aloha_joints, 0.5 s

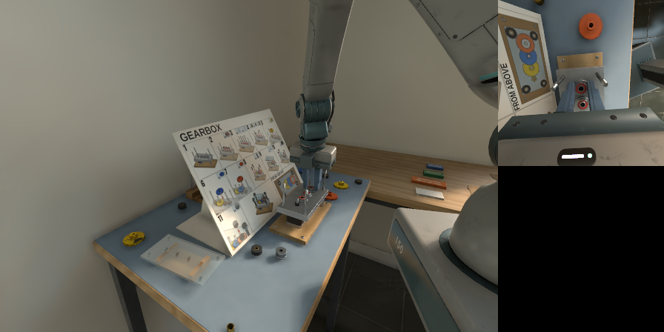R joints 11 35 -38 129 33 22 36, 324 -300 934, -6 -16 -99, -94 35 0, 21. Torso joints 598. Base. Camera 345 320 1231, 24 -90 -37, -97 -25 -1
[0.190, 0.608, -0.670, 2.253, 0.583, 0.378, 0.626, 0.19, 0.598, 0.000, 0.000, 0.000]

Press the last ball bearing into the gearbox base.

[0.190, 0.606, -0.670, 2.255, 0.582, 0.378, 0.626, 0.32, 0.598, 0.000, 0.000, 0.000]
